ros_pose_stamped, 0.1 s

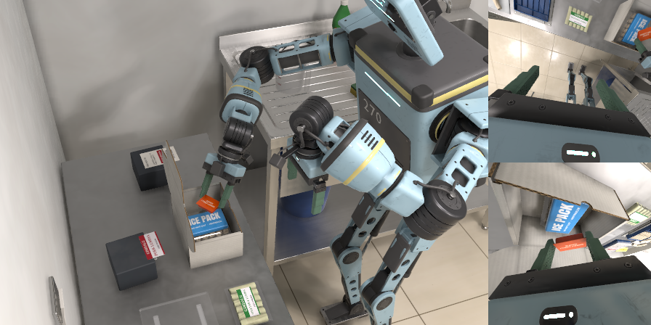R 581 -73 136, 50 30 -81, -52 86 0, 58. L 465 233 403, 0 0 -100, 0 -100 0, 110. Base. Camera 952 1049 1329, -29 -69 -67, -92 38 0
right_pose: {position: {x: 0.5814, y: -0.0733, z: 0.1362}, orientation: {x: -0.256, y: 0.918, z: 0.083, w: 0.293}}
right_gripper: {position: 0.0583}
left_pose: {position: {x: 0.4652, y: 0.2330, z: 0.4034}, orientation: {x: 1.000, y: 0.000, z: 0.000, w: 0.001}}
left_gripper: {position: 0.1100}
base: {forward: 0.0000, left: 0.0000, turn_left: 0.000}

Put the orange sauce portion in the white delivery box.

right_pose: {position: {x: 0.5871, y: -0.0745, z: 0.1092}, orientation: {x: -0.254, y: 0.918, z: 0.082, w: 0.294}}
right_gripper: {position: 0.0560}
left_pose: {position: {x: 0.4655, y: 0.2328, z: 0.4032}, orientation: {x: 1.000, y: 0.000, z: 0.000, w: 0.001}}
